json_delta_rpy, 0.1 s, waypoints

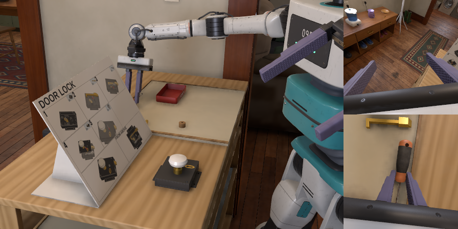R 539 -527 40, 13 25 -96, 89 -46 0, 26. L 387 399 398, 85 4 -52, 22 -93 30, 128. Base. Camera 673 896 610, -18 -90 -40, -98 19 2

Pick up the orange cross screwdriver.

{"right": {"position": {"x": -11.4, "y": 12.9, "z": 38.8}, "rotation": {"roll": 0.2, "pitch": -0.1, "yaw": 0.3}, "grip": 0.00}, "left": {"position": {"x": 12.3, "y": -2.0, "z": -67.9}, "rotation": {"roll": -9.4, "pitch": 7.2, "yaw": -7.4}, "grip": 0.66}}
